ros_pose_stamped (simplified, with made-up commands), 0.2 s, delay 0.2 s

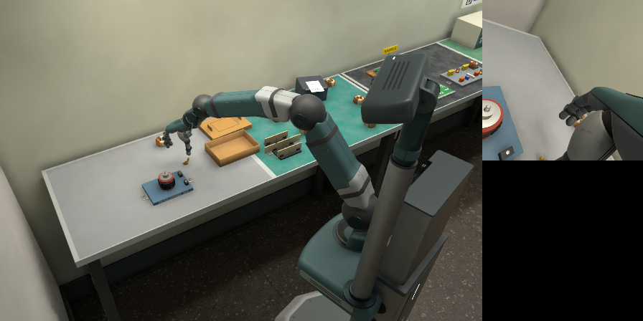R 705 158 929, 1 0 -100, 98 22 1, 71, tips 15 3 124, 21 90 125, 4 89 126. Base. Camera -267 864 1868, 52 -56 -64, -73 -69 0
pose: {position: {x: 0.7054, y: 0.1579, z: 0.9294}, orientation: {x: 0.626, y: 0.780, z: 0.002, w: 0.002}}
gripper: {position: 0.0710}
thumb: {thumb_x: 0.0147, thumb_y: 0.0034, thumb_z: 0.1242}
index: {index_x: 0.0214, index_y: 0.0896, index_z: 0.1253}
middle: {middle_x: 0.0040, middle_y: 0.0893, middle_z: 0.1255}
base: {forward: 0.0000, left: 0.0000, turn_left: 0.000}

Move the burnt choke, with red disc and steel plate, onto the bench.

pose: {position: {x: 0.6730, y: 0.2350, z: 0.9305}, orientation: {x: 0.578, y: 0.816, z: 0.000, w: 0.000}}
gripper: {position: 0.0711}
thumb: {thumb_x: 0.0148, thumb_y: 0.0040, thumb_z: 0.1242}
index: {index_x: 0.0214, index_y: 0.0898, index_z: 0.1253}
middle: {middle_x: 0.0040, middle_y: 0.0896, middle_z: 0.1256}
